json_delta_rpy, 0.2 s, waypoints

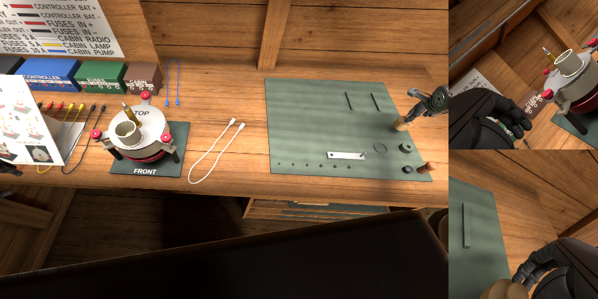R 457 -723 909, 0 0 -100, 57 -82 0, 22, tips 13 21 104, 20 55 105, 6 55 105, -8 35 49, -18 34 44. L 341 440 1032, 37 -21 -91, -78 45 -42, 32, tips 13 -17 105, 20 -62 105, 5 -61 105, -8 -34 56, -18 -33 50. Base. Camera 118 -11 1445, 49 -7 -87, -15 -99 0

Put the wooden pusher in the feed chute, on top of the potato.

{"right": {"position": {"x": 0.8, "y": 24.4, "z": 20.6}, "rotation": {"roll": 0.0, "pitch": 0.0, "yaw": 0.8}, "grip": 0.09, "thumb": {"thumb_x": 0.7, "thumb_y": 8.5, "thumb_z": -1.7}, "index": {"index_x": -0.8, "index_y": -4.1, "index_z": -0.9}, "middle": {"middle_x": -0.2, "middle_y": -4.1, "middle_z": -1.6}, "ring": {"ring_x": -0.1, "ring_y": 0.1, "ring_z": -0.1}, "little": {"little_x": 0.3, "little_y": 0.0, "little_z": -0.1}}, "left": {"rotation": {"roll": -0.1, "pitch": 0.0, "yaw": 0.0}, "thumb": {"thumb_x": 0.1, "thumb_y": 0.2, "thumb_z": -0.1}, "index": {"index_x": 0.3, "index_y": -0.7, "index_z": -0.2}, "little": {"little_x": 0.2, "little_y": 0.0, "little_z": 0.0}}}
